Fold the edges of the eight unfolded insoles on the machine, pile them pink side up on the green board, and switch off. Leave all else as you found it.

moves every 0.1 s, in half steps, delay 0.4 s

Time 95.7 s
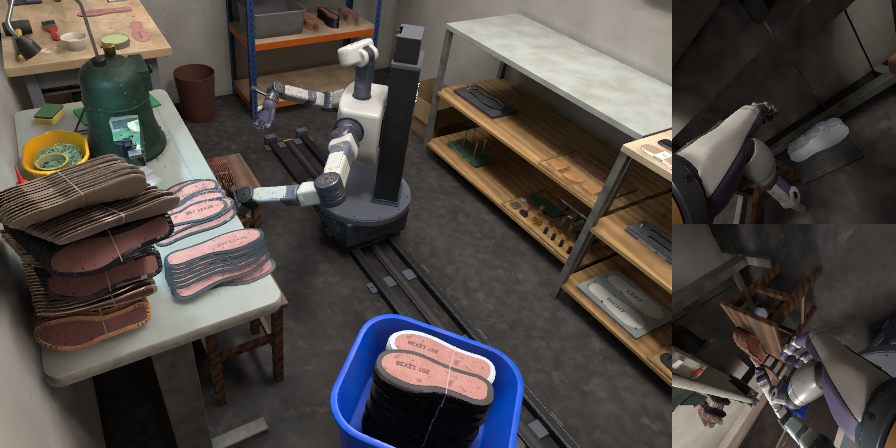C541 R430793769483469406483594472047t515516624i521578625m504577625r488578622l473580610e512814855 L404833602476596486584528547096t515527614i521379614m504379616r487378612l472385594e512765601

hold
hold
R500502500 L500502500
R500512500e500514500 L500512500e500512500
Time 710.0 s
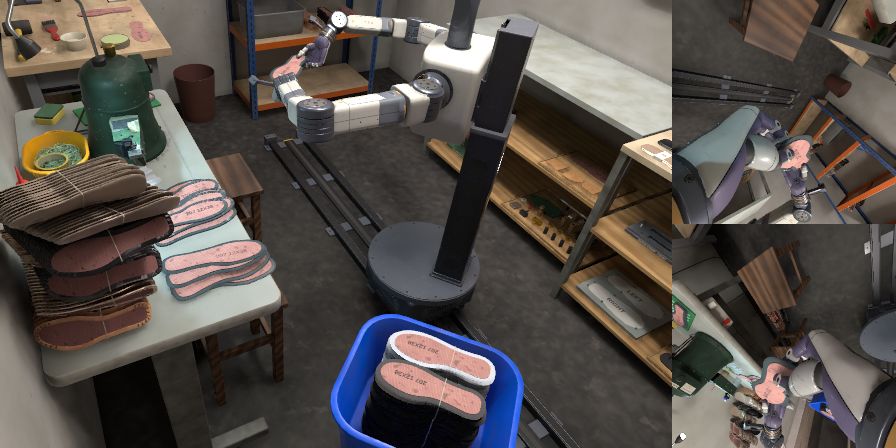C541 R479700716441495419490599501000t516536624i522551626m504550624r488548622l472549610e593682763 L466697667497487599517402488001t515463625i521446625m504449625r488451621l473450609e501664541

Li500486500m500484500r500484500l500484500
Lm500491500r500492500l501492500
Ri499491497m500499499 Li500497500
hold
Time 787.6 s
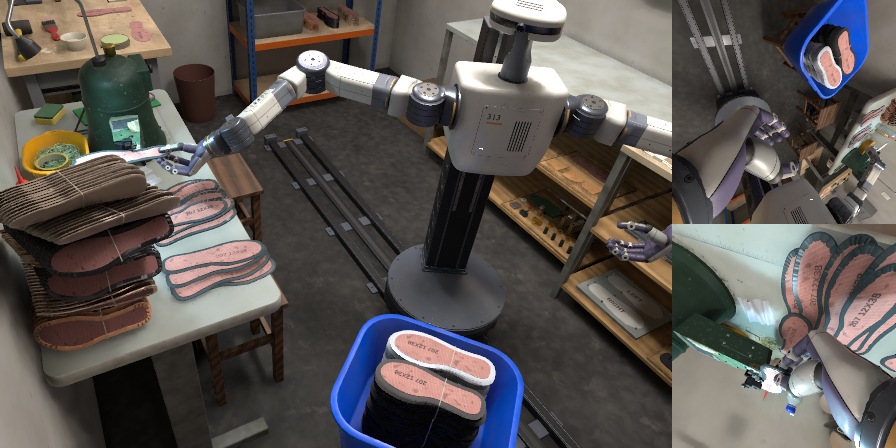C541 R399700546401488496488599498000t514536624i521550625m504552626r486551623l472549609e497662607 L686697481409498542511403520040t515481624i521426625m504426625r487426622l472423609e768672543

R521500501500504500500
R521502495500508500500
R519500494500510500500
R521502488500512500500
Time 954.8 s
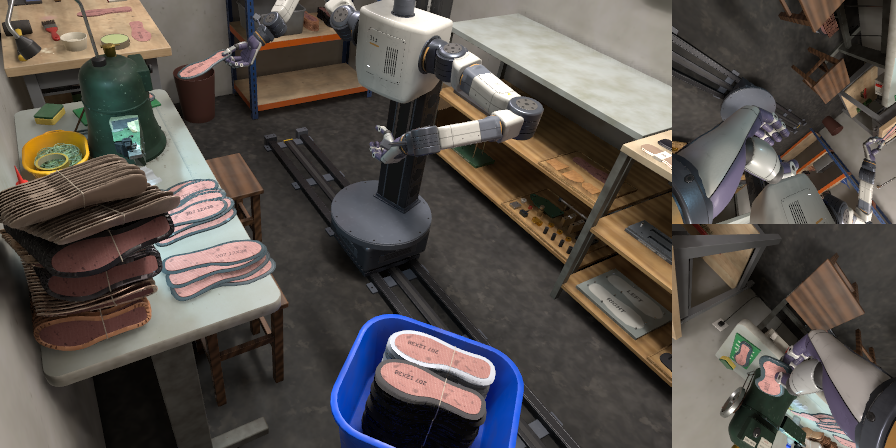C541 R410701715416498445491599511000t514540624i520553626m503553624r487548622l472550609e488633795 L545697579458497591512401503039t515480624i521426625m504426625r488426622l473423609e644671573

hold
hold
hold
hold
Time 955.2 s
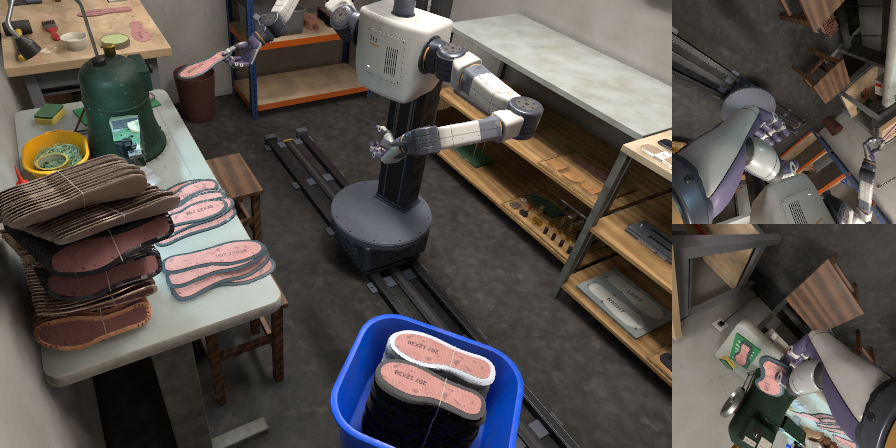C541 R410701715416498445491599511000t514540624i520553626m503553624r487548622l472550609e488633795 L545697579458497591512401503039t515480624i521426625m504426625r488426622l473423609e644671573

hold
hold
hold
hold
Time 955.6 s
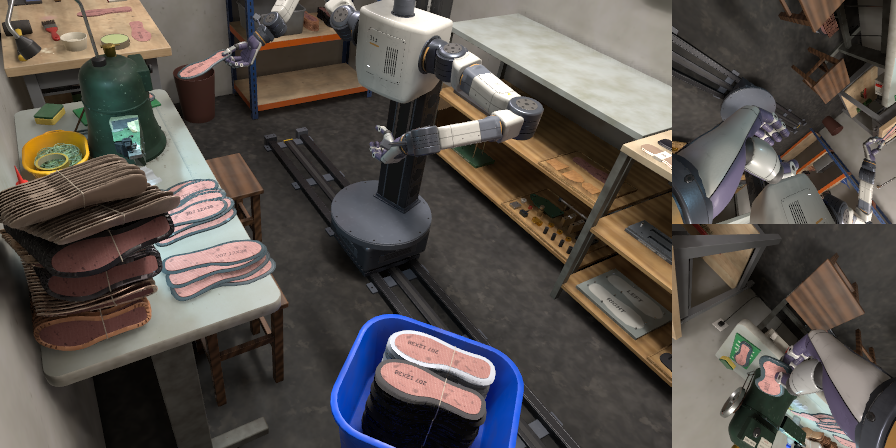C541 R410701715416498445491599511000t514540624i520553626m503553624r487548622l472550609e488633795 L545697579458497591512401503039t515480624i521426625m504426625r488426622l473423609e644671573

R465518498497512497500e466536499
R427536498493524491500e434562490
R402550496489530488500
R402550496491530488500t504525489m501493497
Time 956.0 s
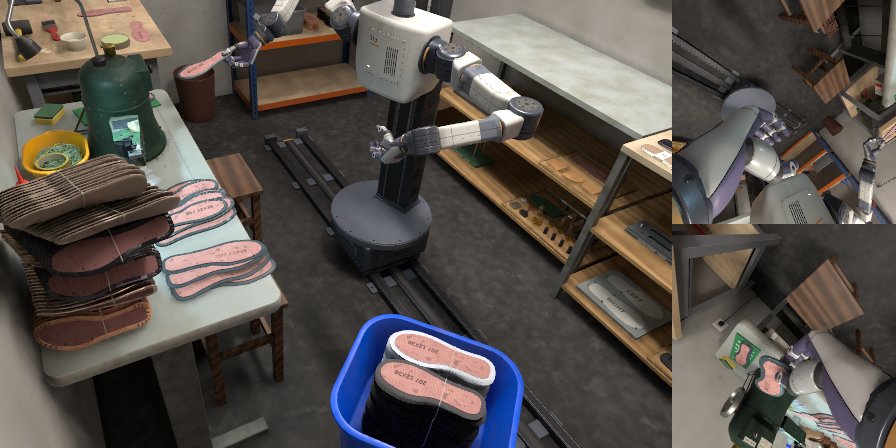C541 R410701715416498445491599511000t514540624i520553626m503553624r487548622l472550609e488633795 L545697579458497591512401503039t515480624i521426625m504426625r488426622l473423609e644671573

R408550491493528491500
R412548486494522494500
R410552477496514494500
R412556472497508497500
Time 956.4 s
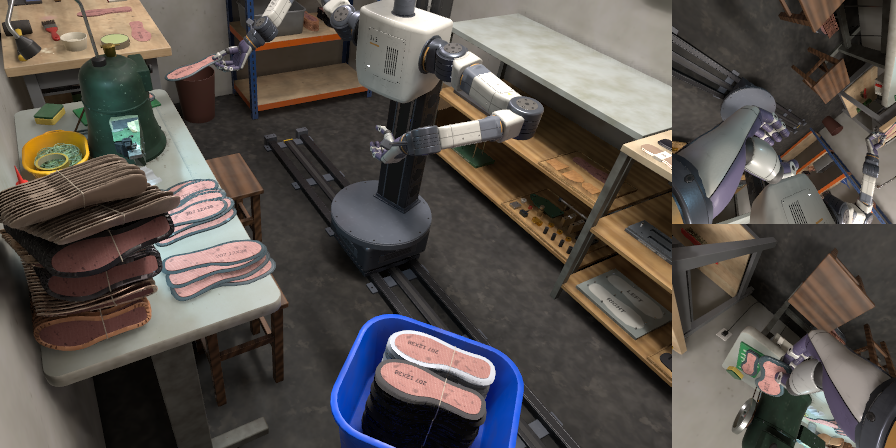C541 R396708715409501459498600507000t514540624i520553626m503553624r487548622l472550609e474645792 L545697580458497591512401503039t515480624i521426625m504426625r488426622l473423609e644671573

R419554470
R428552471500502500500
R443546476
R457540479
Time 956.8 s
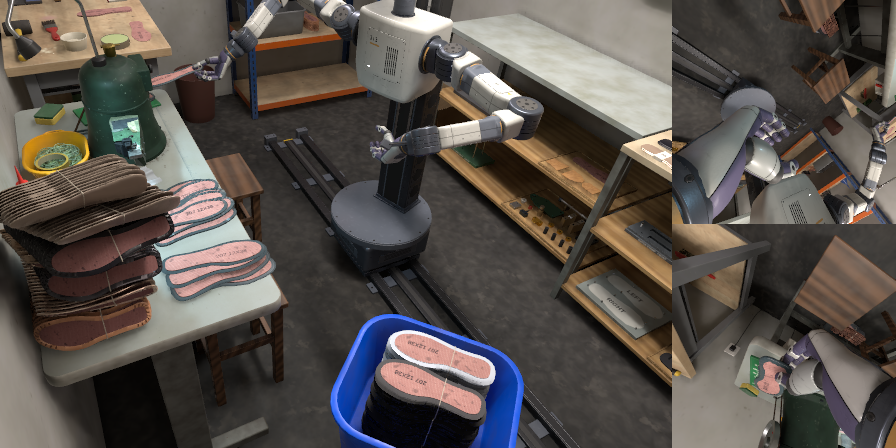C541 R377718712404504471503600503000t514540624i520553625m503553624r487548622l472550609e461659783 L545697579458497591512401503039t515480624i521426625m504426625r488426622l473423609e644671573

R471532486
R482526492
R491516497
hold
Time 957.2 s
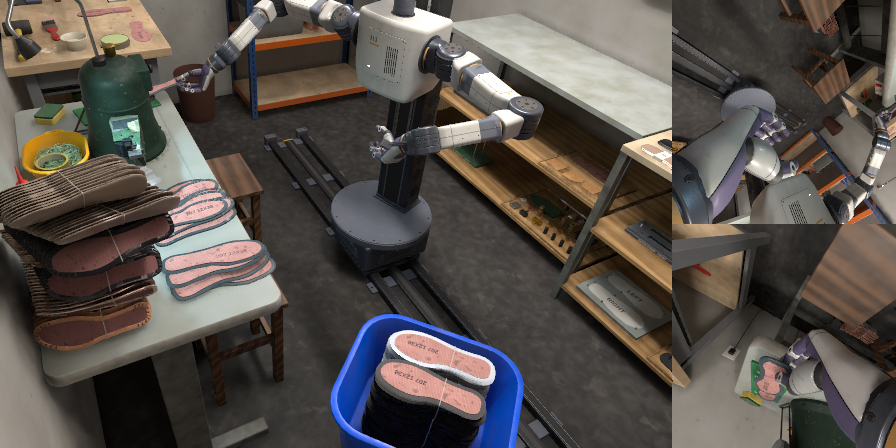C541 R365727707404505472504600503000t514540624i520553625m503553624r487548622l472550609e455668777 L545697579458497591512401503039t515480624i521426625m504426625r488426622l473423609e644671573

R500500500
hold
hold
hold
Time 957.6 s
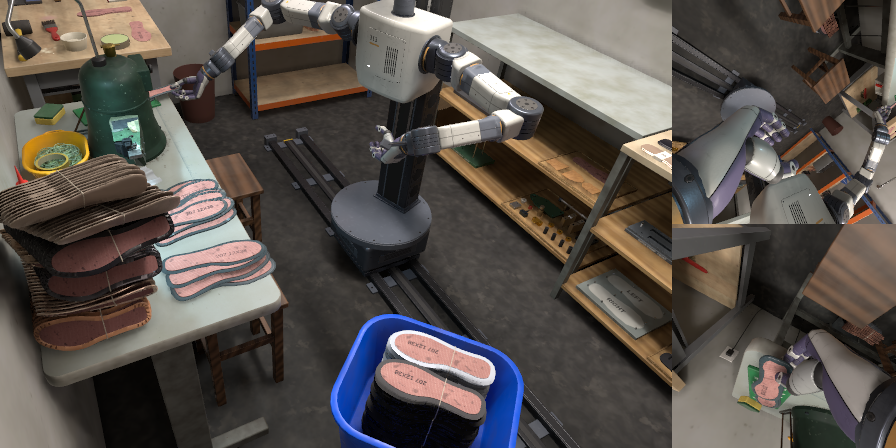C541 R361733705404504472504600503000t514540624i520553625m503554624r487548622l472550609e452673773 L545697579458497591512401503039t515480624i521426625m504426625r488426622l473423609e644671573

Rt504519493i500486494m501494497
Rt501507498i500495498m500498499
Rt500499500i500501500m500501500r500501500l500501500
Rt500497500i499503500m500503500r500504500l500504500
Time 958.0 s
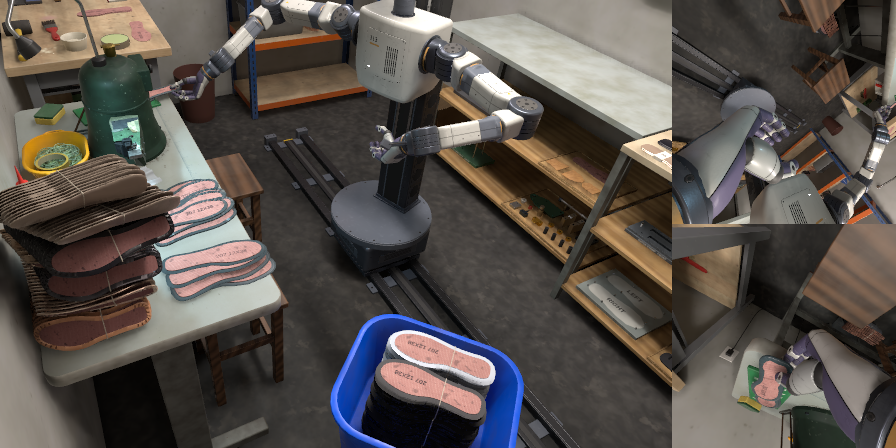C541 R361733705404504472504600503000t514540624i520553625m503554625r487548622l472550609e452673773 L545697579458497591512401503039t515480624i521426625m504426625r488426622l473423609e644671573

Rt500495500i499505500m500505500r500506500l500505500
Rt501490499i500513500m500510500r500513500l500514500
Rt501492500i501509500r500510500l500511500
Rm501505500r500508500
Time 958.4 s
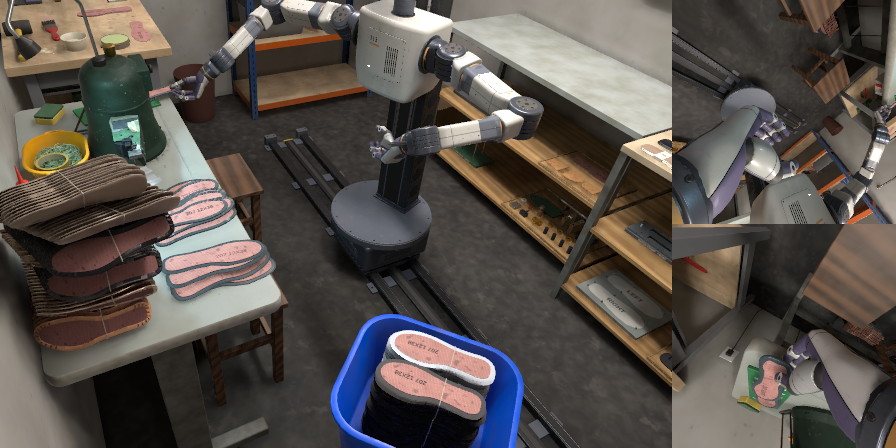C541 R361733705404504472504600503002t514538624i520555626m503555625r487549622l472551609e452673773 L545697579458497591512401503039t515480624i521426625m504426625r488426622l473423609e644671573

Ri501500500r500505500l501505500
Rr500504500
Rm500500501
hold
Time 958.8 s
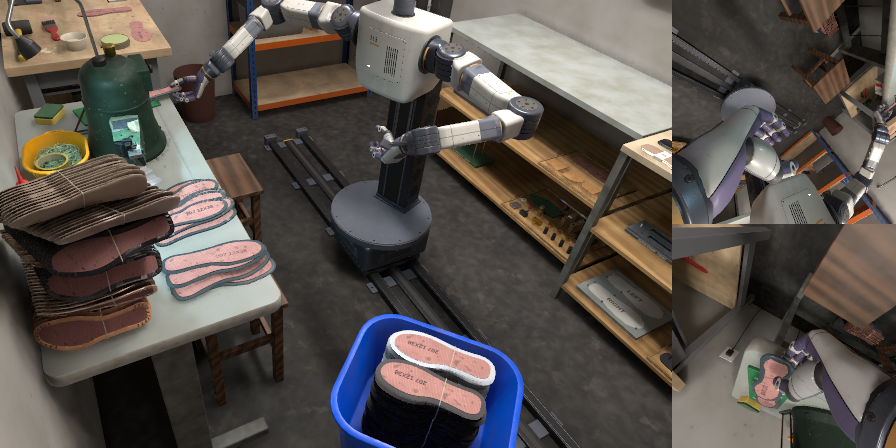C541 R361733705404504472504600503021t515529624i520565626m503564625r487561622l472564609e452673773 L545697579458497591512401503039t515480624i521426625m504426625r488426622l473423609e644671573

hold
hold
R504500501501498498500
R519496507506496489500
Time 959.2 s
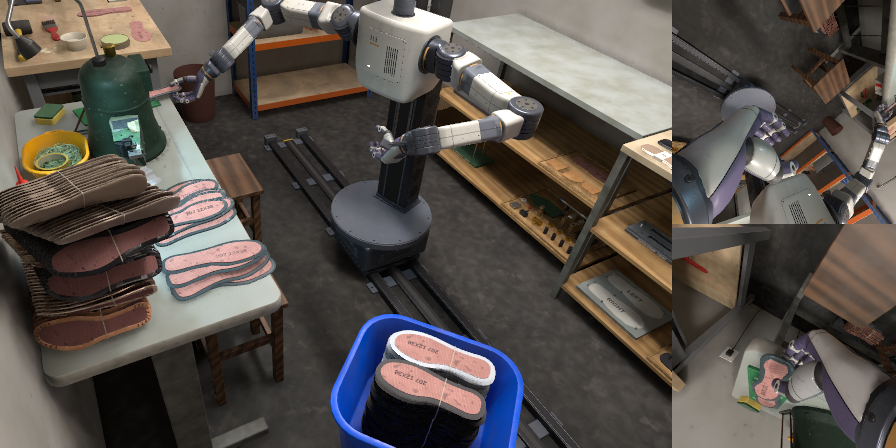C541 R361733705404504472504600503022t515528624i521565626m504565625r487565622l473567609e452673773 L545697579458497591512401503039t515480624i521426625m504426625r488426622l473423609e644671573

R538492513512492479500
R549488517516488474500
R548490519516488472500
R532490524516488472500
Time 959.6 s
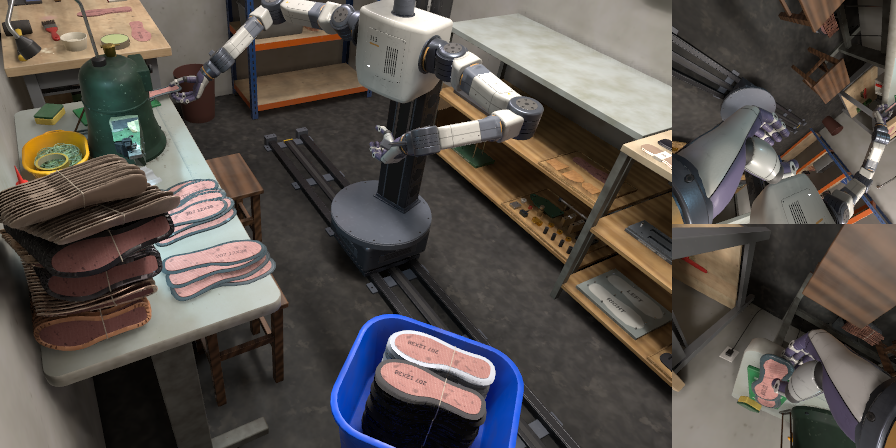C541 R361733705404505472504600503022t515528624i521565626m504565626r487565622l473567609e453673773 L545697579458497591512401503039t515480624i521426625m504426625r488426622l473423609e644671573

R510488531514488471500
R493484540515488469500
R484484541514488471500
R480484540516488472500
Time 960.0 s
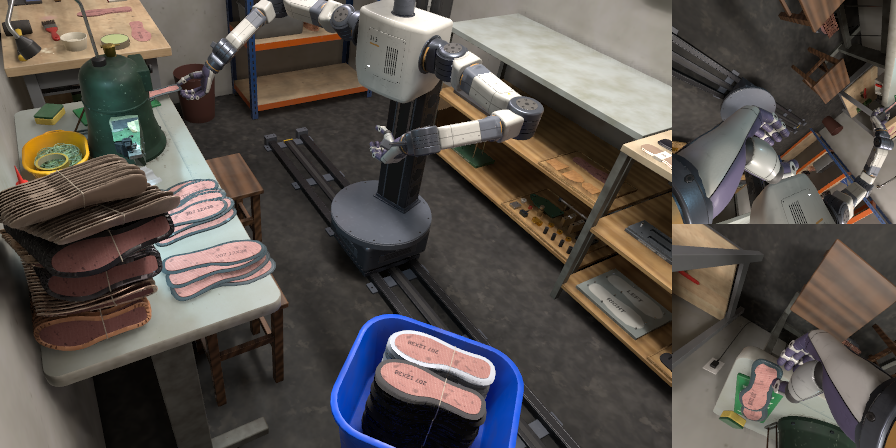C541 R370731709409525466521597514022t515528624i521565626m504565626r487565622l473567609e456666778 L545697580458497591513401503039t515480624i521426625m504426625r488426622l473423609e644671573

R481486538516488474500
R488492523510492482500
hold
R500500500
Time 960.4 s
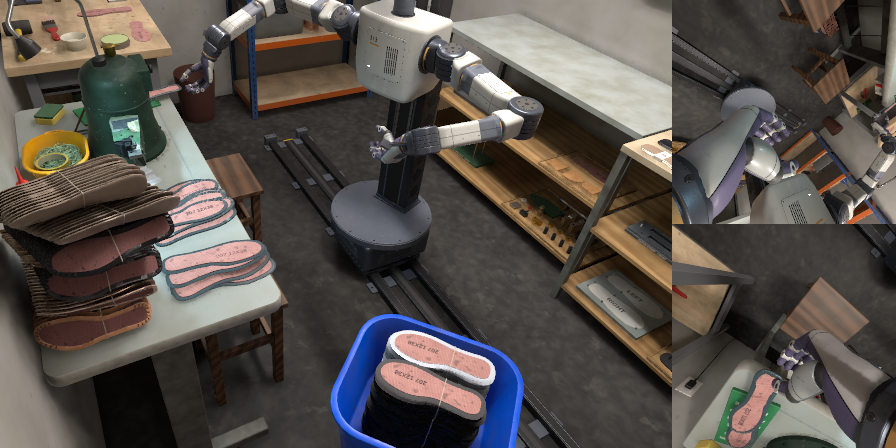C541 R370729715418543463536590525022t515528624i521565626m504565626r487565622l473567609e457665779 L545697580458497591513401503039t515480624i521426625m504426625r488426622l473423609e644671573

R500500500500500500500
R500500500
hold
hold
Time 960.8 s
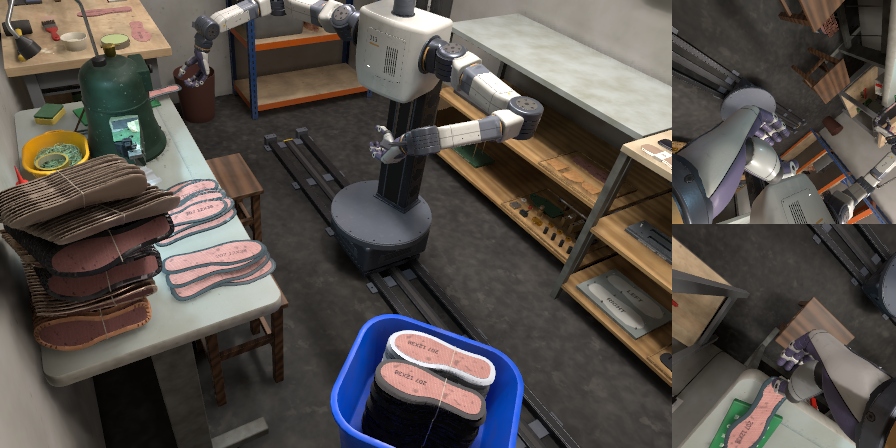C541 R368728720426556462546583533022t515528624i521565626m504565626r487565622l473567609e455666777 L545697580458497591512401503039t515480624i521426625m504426625r488426622l473423609e644671573

hold
hold
hold
R490500492500502500500 L524526468482488498500
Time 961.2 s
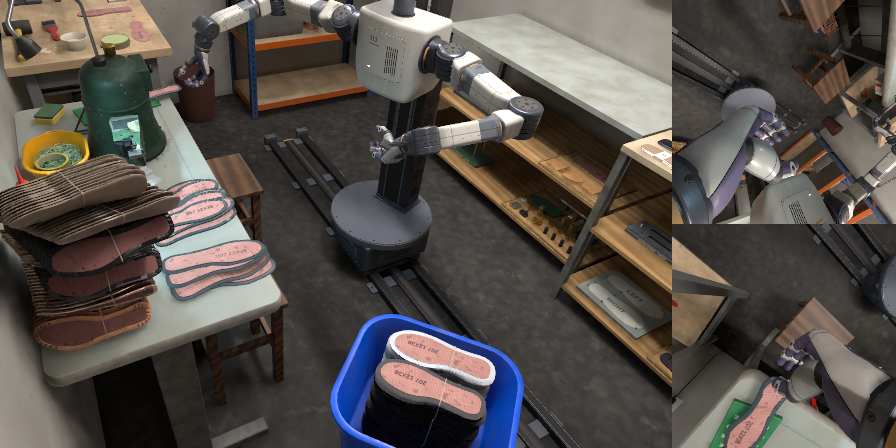C541 R368728720426556462546582533022t515528624i521565626m504565626r487565622l473567609e455667777 L545697579458497591512401503039t515480624i521426625m504426625r488426622l473423609e644671573

R479500482 L548552434465478496500
R474500476500502500500 L569564416456474493500
R472498476500502500500 L573562417454476492500
R471500475 L578556421455478491500
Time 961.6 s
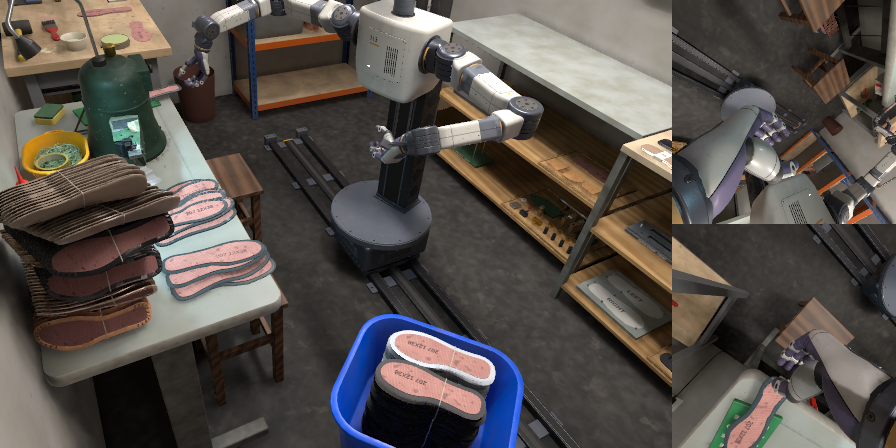C541 R368728720426556462546583533022t515528624i521565626m504565626r487565622l473567609e455666777 L545697579458497591512401503039t515480624i521426625m504426625r488426622l473423609e644671573

R467500474500502500500 L584550423455480491500
R467500474 L589542427455482489500
R465498473 L593536428454482486500
R465500473 L600530433455484484500
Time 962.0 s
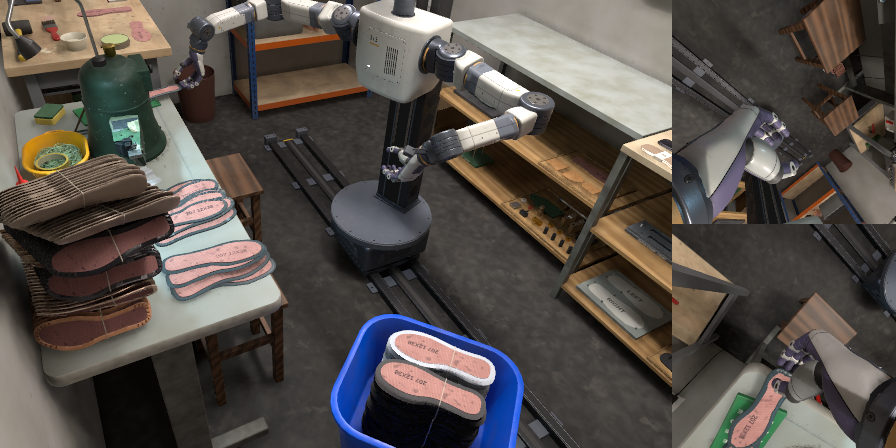C541 R363728716426556463546582533022t515528624i521565626m504565626r487565622l473567609e452671772 L556709565445522581506405531040t515480624i521426625m504426625r488426622l473423609e655669579

R465500473 L603524436457488485500
R465502473 L607518442457490483500e544486549
R465500473 L610512445456492480500e541488552
R465500473 L613506450457494479500
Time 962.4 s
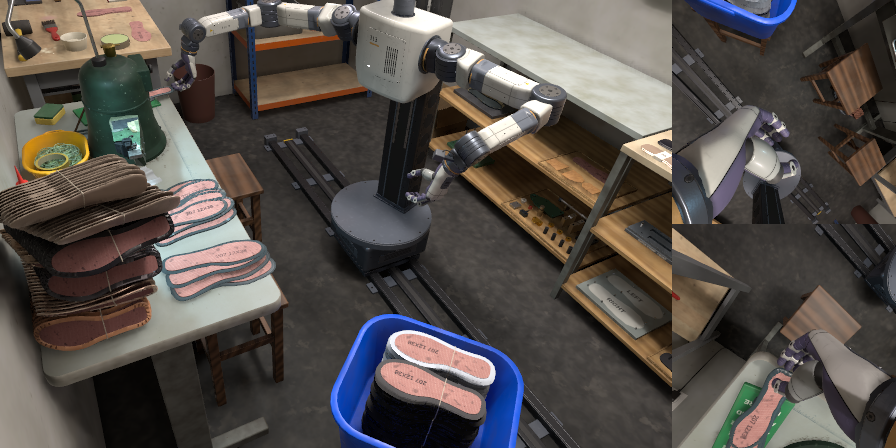C541 R355728711426556464547582532022t515528624i521565626m504565626r487565622l473567609e446677761 L576720547438552559492422562040t515480624i521426625m504426625r488426622l473423609e668665591

R465498473 L615500455459496477500
R467500474 L617496462460496475500
R469500474 L618488465461498474500
R489498490 L617482473461500472500e531482564
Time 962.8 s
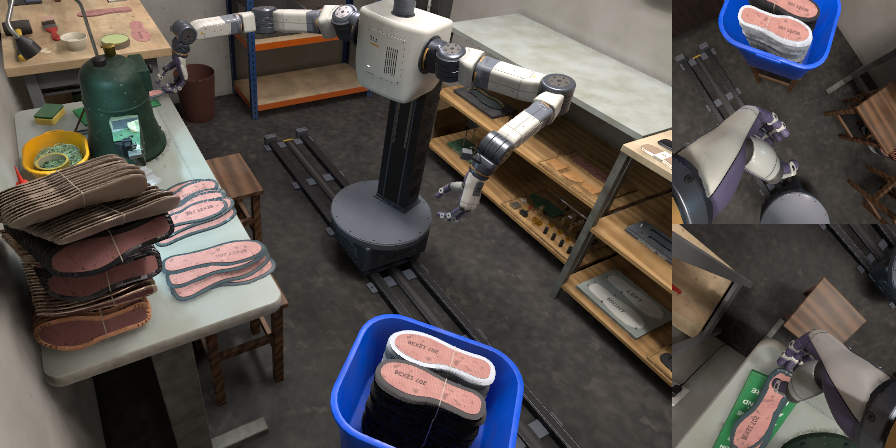C541 R349728706426556463547582532022t515528624i521565626m504565626r487565622l473567609e443679754 L595724536442571539481441579040t515480624i521426625m504426625r488426622l473423609e674663598

R514490503 L620476478462502470500
R540468518 L619470486462504468500
R560444521499500502500 L618466495465506467500
R576436520497498503500 L619460499466508463500e520484570
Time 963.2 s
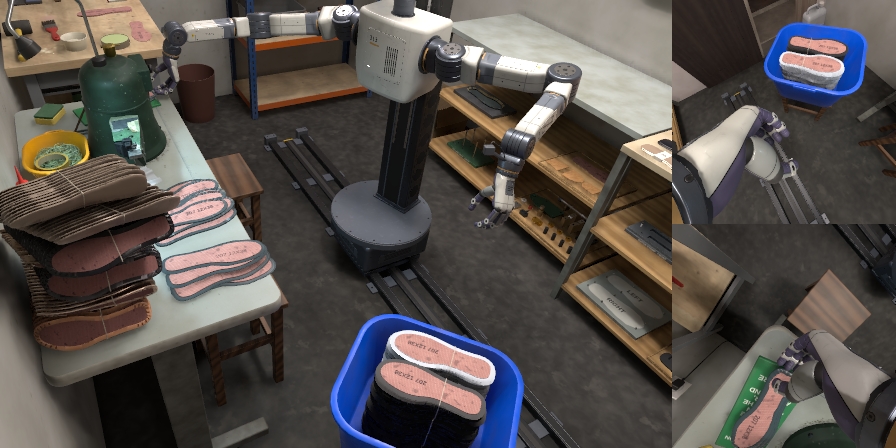C541 R342728700426556464547582532022t515528624i521565626m504565626r487565622l473567609e440680741 L622723526457589512471473592040t515480624i521426625m504426625r488426622l473423609e682658613

R590438516494496506500 L614458506467510461500
R600452516488494511500 L612454514470510458500
R611464515485492514500 L603452519472510459500
R617472515482492515500 L568466513482506473500
